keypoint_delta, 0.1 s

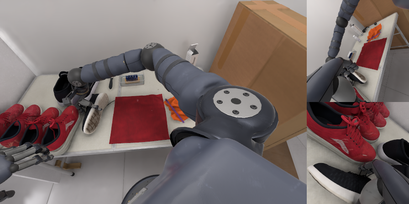R -329 573 382, 34 94 -5, -93 35 13, 96, tips 15 -15 122, 21 106 124, 4 109 124, -13 110 120, -29 108 100. L -307 365 54, -4 97 23, -59 17 -79, 88, tips 15 5 124, 21 -99 125, 4 -98 125, -13 -99 122, -27 -95 107. Camera 628, 0 80 61, 100 0 0

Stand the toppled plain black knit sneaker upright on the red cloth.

R506516499t500500500i500503499m500500500r500500500l500498501 L500500500503499503498501496t500500500i500501500m500500500r500500500l499497498
